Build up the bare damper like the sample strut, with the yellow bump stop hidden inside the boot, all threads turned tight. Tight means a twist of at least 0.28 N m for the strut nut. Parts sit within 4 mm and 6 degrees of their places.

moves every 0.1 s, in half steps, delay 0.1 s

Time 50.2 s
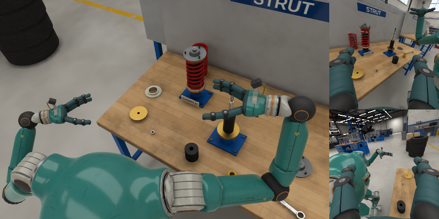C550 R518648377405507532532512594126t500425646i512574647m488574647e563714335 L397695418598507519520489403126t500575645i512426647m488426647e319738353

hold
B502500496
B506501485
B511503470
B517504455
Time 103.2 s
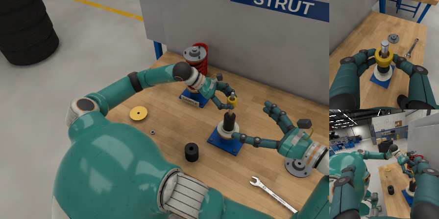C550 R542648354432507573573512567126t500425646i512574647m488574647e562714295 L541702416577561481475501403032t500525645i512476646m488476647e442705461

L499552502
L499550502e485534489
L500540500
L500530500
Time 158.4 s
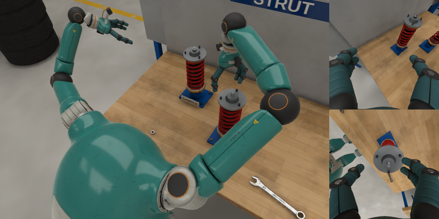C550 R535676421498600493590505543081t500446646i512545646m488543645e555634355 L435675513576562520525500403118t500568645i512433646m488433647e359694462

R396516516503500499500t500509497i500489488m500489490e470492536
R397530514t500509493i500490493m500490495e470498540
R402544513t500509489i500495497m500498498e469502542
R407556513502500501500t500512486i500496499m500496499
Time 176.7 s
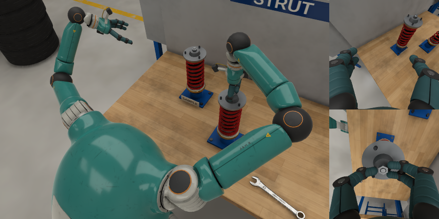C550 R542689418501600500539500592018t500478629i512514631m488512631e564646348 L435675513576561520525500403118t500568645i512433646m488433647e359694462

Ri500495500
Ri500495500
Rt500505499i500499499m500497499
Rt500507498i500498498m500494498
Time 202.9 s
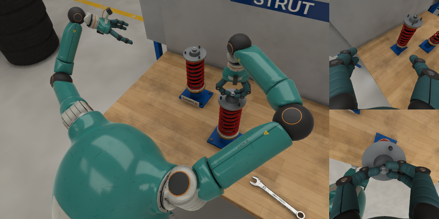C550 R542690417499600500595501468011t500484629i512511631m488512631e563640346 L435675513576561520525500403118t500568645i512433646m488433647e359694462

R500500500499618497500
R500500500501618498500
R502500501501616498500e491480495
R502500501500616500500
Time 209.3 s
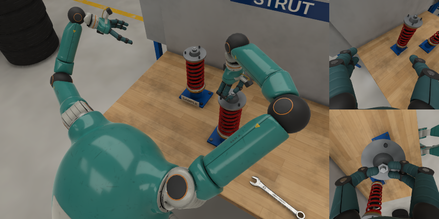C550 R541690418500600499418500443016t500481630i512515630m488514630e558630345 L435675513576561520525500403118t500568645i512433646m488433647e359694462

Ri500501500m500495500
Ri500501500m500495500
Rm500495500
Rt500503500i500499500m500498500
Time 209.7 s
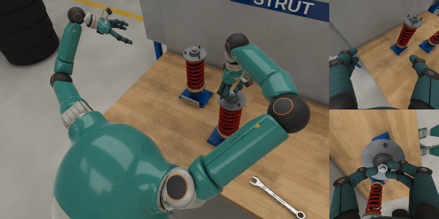C550 R541690417500600499418500443015t500479630i512514631m488509631e558630345 L435675513576561520525500403118t500568645i512433646m488433647e359694462

Rt500511496i500493497m500495497
Rt500518491i500487493m500490493
Rt500521486i500483489m500486489
Rt500516490i500485491m500489492
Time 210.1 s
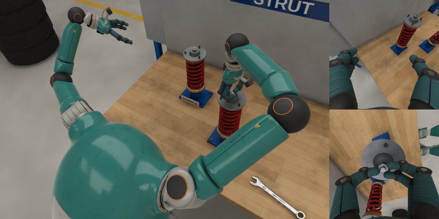C550 R541690418500600499418500443009t500483629i512513631m488506630e558630345 L435675513576561520525500403118t500568645i512433646m488433647e359694462

R500500500500504500500t500515491i500485492m500489493
R500500500500530500500
R500500500502560501500
R503502499500572500500t500517489i500483490m500489493e492486498
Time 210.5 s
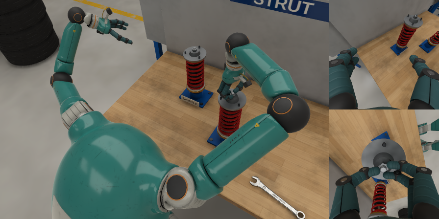C550 R541690418500600500410500455006t500484629i512513631m488501627e557630345 L435675513576561520525500403118t500568645i512433646m488433647e359694462

R501502498500570500500t500518487i500481488m500495497
R499502497500546500500t500520486i500479487m500496498
hold
hold
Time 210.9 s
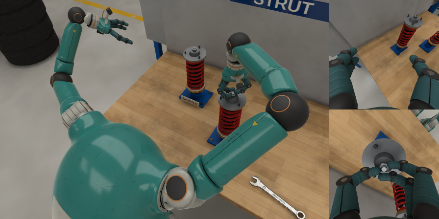C550 R542690418500600500400500493003t500484629i512514632m488495623e556628345 L435675513576562520525500403118t500568645i512433646m488433647e359694462

Ri500478486
R498502496500506500500
R498502496498524499500
R498502496499538497500
R498502496500530500500
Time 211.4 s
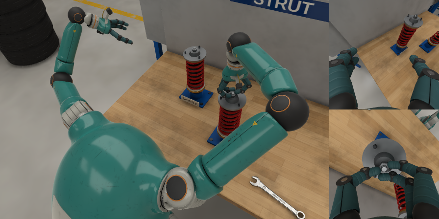C550 R542690418500600500400500500003t500484630i512515632m488495624e556627345 L435675513576562520525500403118t500568645i512433646m488433647e359694462

hold
hold
hold
Rt500511494i500488494m500499499
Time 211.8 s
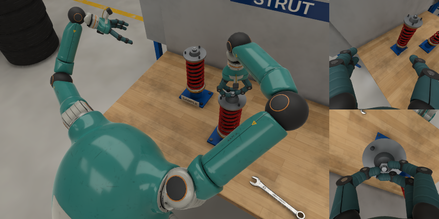C550 R542690418500600500401500512003t500484630i512515632m488495624e555627345 L435675513576561520525500403118t500568645i512433646m488433647e359694462

Rt500501500i500499500m500499500
Rt500498500i500501500m500502500
Rt500497500i500503500m500503500
Rt500496499i500505500m500504500
R498502499t500493500i500508500m500514503
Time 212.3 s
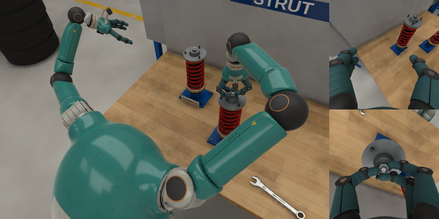C550 R542690418500600500401500513007t500482630i512516632m488497624e555627345 L435675513576561520525500403118t500568645i512433646m488433647e359694462

Rt500489501i500509499m500522505
Rt500493500i500505499m500521505
Rt500499500m500520505
Rt500503499i500499499m500512503
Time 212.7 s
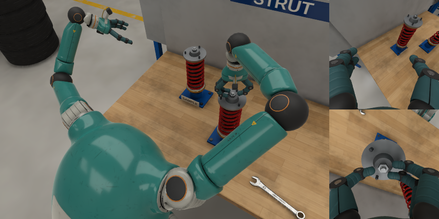C550 R542690418500600500401500513031t500473630i512524631m488517628e555627345 L435675513576561520525500403118t500568645i512433646m488433647e359694462

Rm500504502
hold
R500500500500480500500m500498500
R497500501500442500500
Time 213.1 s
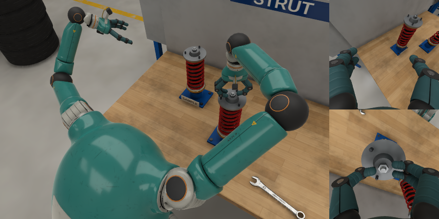C550 R542690418500600500401500511031t500476629i512523631m488524631e555627345 L435675513576561520525500403118t500568645i512433646m488433647e359694462

R496500500500416500500e505508503
R496502500500408500500
R497500498500406500500
R497502498499406502500
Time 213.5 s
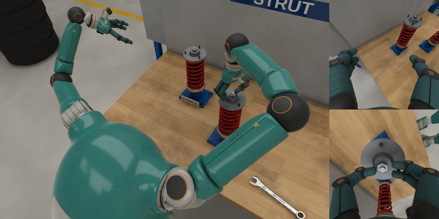C550 R541690418500600500412500452030t500476629i512523631m488523631e557629345 L435675513576561520525500403118t500568645i512433646m488433647e359694462

R497500498499426502500
R498500499500464500500
R500500500
hold
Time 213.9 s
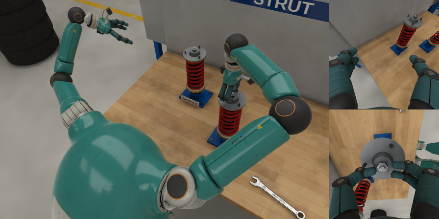C550 R540690417500600500440500420030t500476629i512523631m488523631e559632345 L435675513576561520525500403118t500568645i512433646m488433647e359694462

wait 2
R501500498500476500500
R501498498499450502500e503504499
R501500498499442502500
R501500498500446500500
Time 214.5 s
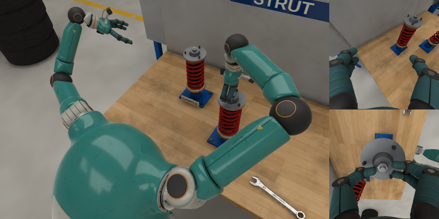C550 R541690417500600500455500411030t500476629i512523631m488523631e559633345 L435675513576561520525500403118t500568645i512433646m488433647e359694462

R501500498500466500500
hold
R500500500500498500500
hold
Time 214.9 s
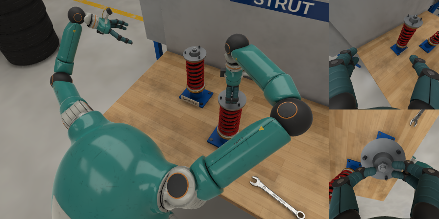C550 R541690417500600500479500402030t500476629i512523631m488523631e560634345 L435675513576561520525500403118t500568645i512433646m488433647e359694462

Rt500504500i500496500m500496500
Ri500495500m500495500
Rt500504500i500495500m500495500
Rt500503500i500495500m500495500
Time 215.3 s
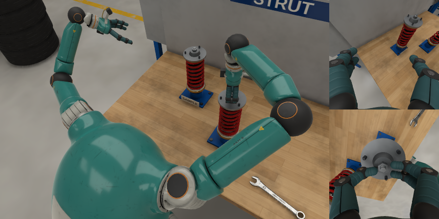C550 R541690417500600500480500402023t500479629i512519631m488519631e560634345 L435675513576561520525500403118t500568645i512433646m488433647e359694462

Rt500503500i500495500m500495500
Rt500503500i500495500m500495500
Rt500498500i500495500m500495500
Ri500499500m500495500
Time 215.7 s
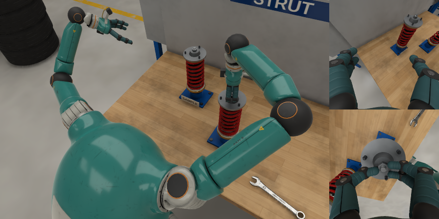C550 R541690417500600500480500402016t500481630i512514631m488514631e560634345 L435675513576561520525500403118t500568645i512433646m488433647e359694462

Rm500495500
Ri500501500m500495500
R501500503m500495500
Rt500503500i500499500m500500499
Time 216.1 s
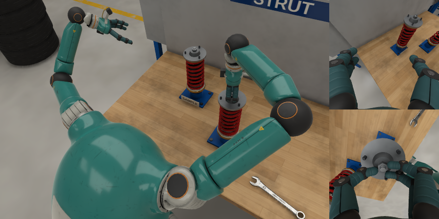C550 R541690417500600500480500402015t500479629i512514631m488508631e560634345 L435675513576561520525500403118t500568645i512433646m488433647e359694462

R500500500t500511495i500492496m500495496
Rt500518490i500486492m500490492
Rt500518489i500484491m500488492
Ri500484491
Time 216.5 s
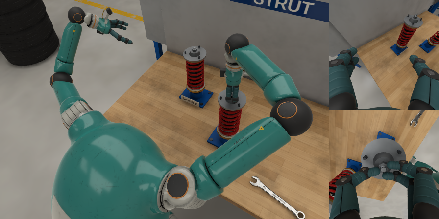C550 R541690417500600500479500402006t500484628i512514631m488501625e560634345 L435675513576561520525500403118t500568645i512433646m488433647e359694462

R499500497500506500500t500518488i500481489m500495498
R500500500500538500500
R500500500500568500500t500521486i500477487m500494498
R500502500501554498500e492486498
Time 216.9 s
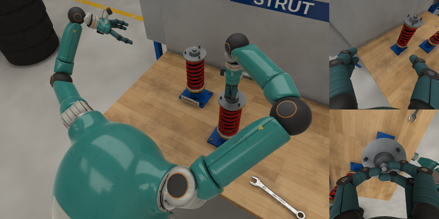C550 R541690418500600500462500407003t500485629i512515631m488496623e560634345 L435675513576561520525500403118t500568645i512433646m488433647e359694462

hold
Ri500475485m500494497
hold
R500504496499506502500
R502504497499518502500
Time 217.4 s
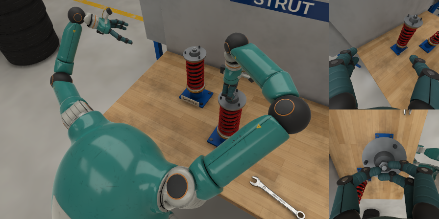C550 R541690418501600500448501414002t500486630i512515632m488494624e558632345 L435675513576561520525500403118t500568645i512433646m488433647e359694462

R502504497497530501500
R502504497497524501500
hold
hold
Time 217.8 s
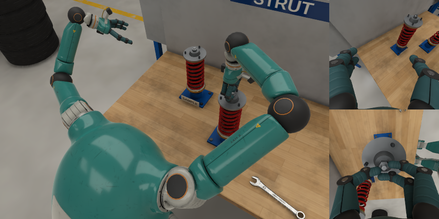C550 R541690418500600499437499422002t500485630i512516633m488494624e558631346 L435675513576561520525500403118t500568645i512433646m488433647e359694462

R500504496500504500500t500517489i500480488m500496497
Rt500506497i500492497m500499499
Rt500499500i500501500m500501500
Rt500498500i500502500m500502500
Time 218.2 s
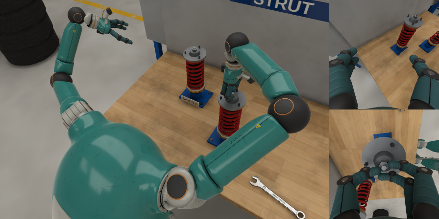C550 R541690418500600500437500422003t500485630i512515633m488494625e558631346 L435675513576561520525500403118t500568645i512433646m488433647e359694462

Rt500497499i500504500m500503500
Rt500496499i500505500m500504500
Rt500490499i500510499m500522504
Rt500481499i500516501m500529505
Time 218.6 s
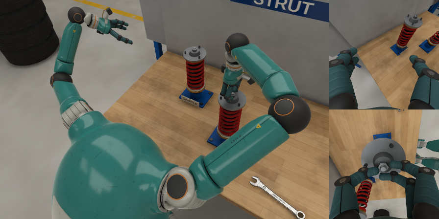C550 R541690418499600499436499423011t500481630i512519633m488498625e558632345 L435675513576561520525500403118t500568645i512433646m488433647e359694462

Rt500485502i500515503m500526506
Rt500492502i500508500m500520504
Rt500499501i500502498m500512502
hold
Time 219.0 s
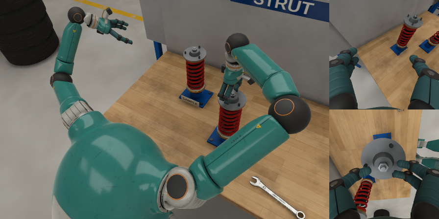C550 R541690418499600499436499423049t500465631i512534634m488528632e558632345 L435675513576561520525500403118t500568645i512433646m488433647e359694462

hold
hold
R500496500
R500476500
R500454500
